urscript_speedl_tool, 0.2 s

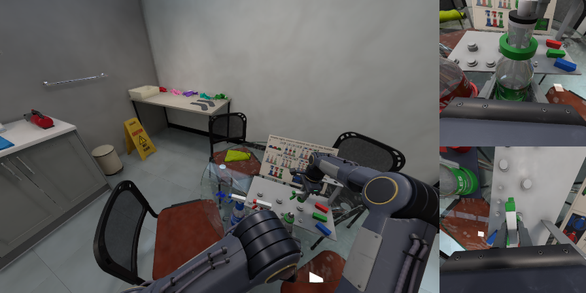R 409 611 453, 0 100 1, 15 -1 99, 20. L 294 689 336, 42 47 78, 88 0 -48, 57. Base. Camera 759, 0 57 82, 100 0 0

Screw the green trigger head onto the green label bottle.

speedl(in_tool([0.140, -0.105, -0.144, -0.02, 0.00, -1.10]), a=5) # right
rq_move(255) # right
speedl(in_tool([0.000, 0.000, 0.000, 0.00, 0.00, 0.00]), a=5) # left
rq_move(136) # left
set_base([0.000, 0.000, 0.00])
